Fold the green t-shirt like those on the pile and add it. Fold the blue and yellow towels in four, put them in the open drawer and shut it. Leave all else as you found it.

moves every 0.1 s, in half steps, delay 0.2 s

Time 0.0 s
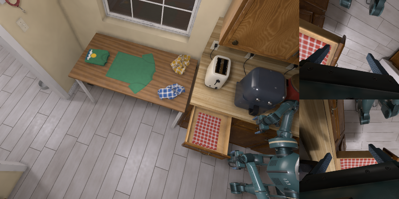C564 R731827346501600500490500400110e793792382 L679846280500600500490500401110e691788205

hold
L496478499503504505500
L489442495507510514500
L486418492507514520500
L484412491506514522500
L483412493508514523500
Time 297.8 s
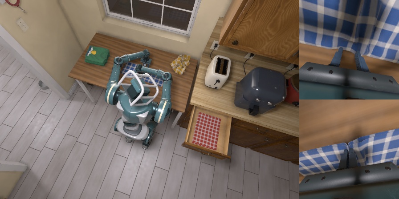C564 R485863487506598517406500535003e544790440 L498861519499600498406500535045e435793481

hold
R499500502 L500500500
hold
hold
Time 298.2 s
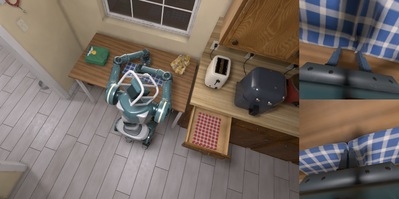C564 R485862487506598517406500535003e545789440 L498860519499600498406500535046e435792481

hold
R500500500504500499500 L492500500502500501509
R500500500507502498500 L482498499502500501518
R500498500509502498500 L475496500502502499500
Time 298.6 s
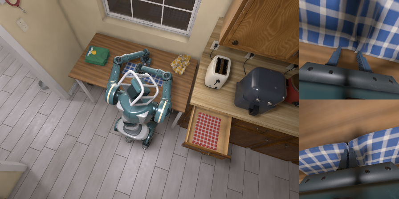C564 R485861487506598518406499535003e545789440 L498860519499600498406500535049e434792481

R500498500509500498500 L477498502504502499515
R501498502507500498500 L479498501504500499500
R499498502507500498500 L479498501502500499500
R498500499507500498500 L485506500
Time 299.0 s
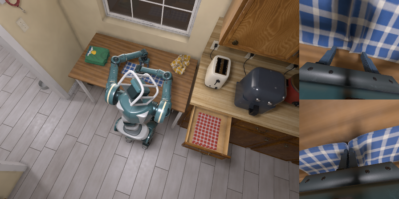C564 R485861488508597524407499536003e545788440 L493859519500600501407500536073e428791481

R500502500507500498500 L496518501
R500502500507500498500 L500524500
R500502500507500498500 L500524500
R500502500505500497500 L500522500
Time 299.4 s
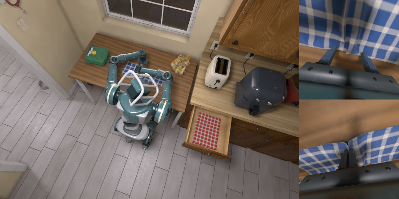C564 R485861488510595529407499536003e544787440 L491862519500600501407500536073e426792481

R500502500504500499500 L500520500
L500514500
hold
hold
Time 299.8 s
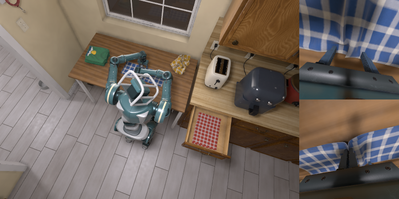C564 R485862487511594532407498535003e544786440 L491866519500600501407500536073e427794481

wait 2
L500502500
L500504500
L500504500
L500504500
L500504500
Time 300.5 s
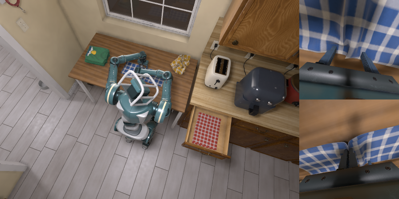C564 R485862488510594532407498536003e544786440 L491867519500600501407500536073e427795481

L498506499502500501507
L496504501
L493506502500500500511
R500500500 L491506504
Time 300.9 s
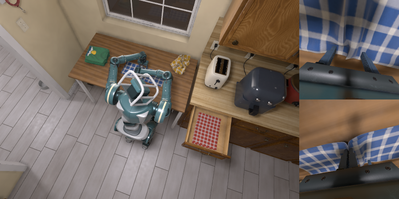C564 R485861488510594532407498536003e544786440 L491867519500600502407500536079e426795481

L491506502499500502507
L489504503
L491504502500500500507
L489506503
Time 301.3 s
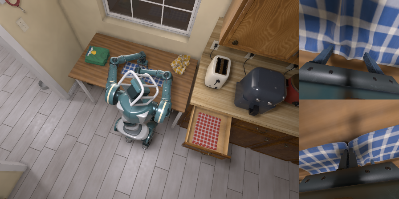C564 R485861487510594532407498536003e544786440 L489867520500600502407500536093e425795481

L491504502500500500506
L489504503
hold
hold
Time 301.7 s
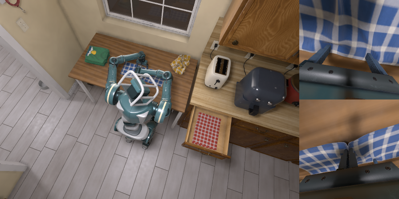C564 R485861488510594532407498536003e544786440 L488867520501600502407500536106e424795481

L496506501
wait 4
L500496500500500500497
L498492499499500502500
L498486499
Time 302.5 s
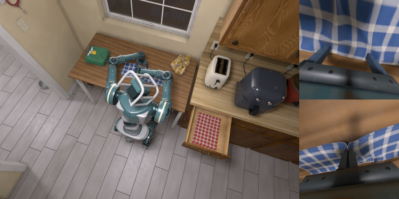C564 R485861488510594532407498536003e544786440 L487867520501600502407500536103e424795481

L500484500
L502484501500498500500
L502486501498498499482
L509488496
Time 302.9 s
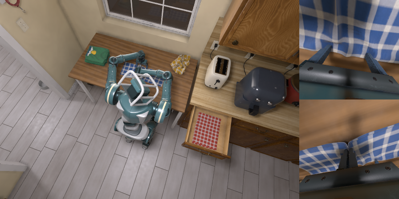C564 R485861488510594532407498536003e544786440 L487864520500600502406499535103e424793481

L517492492500500500472
L522494489
L519496491500500500483
L517500492
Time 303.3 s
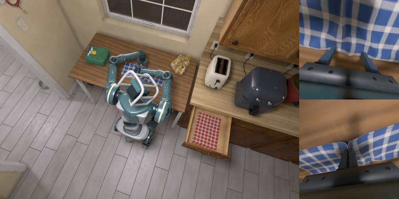C564 R485861488510594532407498536003e544786440 L490862519500600501406500535067e425792481

L512506493500500500493
L512508493
L510510494
L507512498
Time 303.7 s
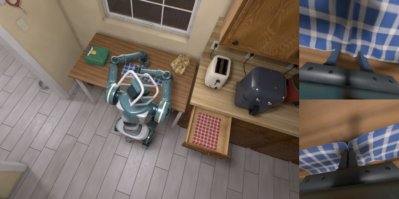C564 R485861488511594532407498536003e544786440 L493863517500600501406500535052e428793481

L502516501
L500518500
L498516499
L500510500
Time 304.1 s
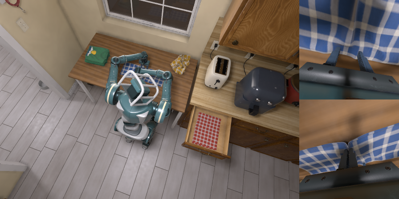C564 R485861488510594532407498536003e544786440 L494866517500600501406500535052e429794481

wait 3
L500502500
L500504500
L500508500
L500512500
hold
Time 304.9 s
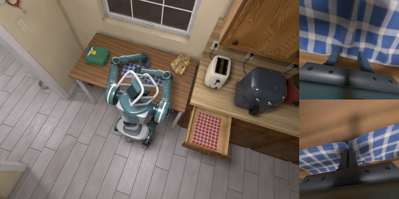C564 R485861487510594532407498536003e544786440 L494867517500600501406500535052e429795481

hold
hold
L498510499
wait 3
L500510500
hold
hold
L500510500499500502493
hold
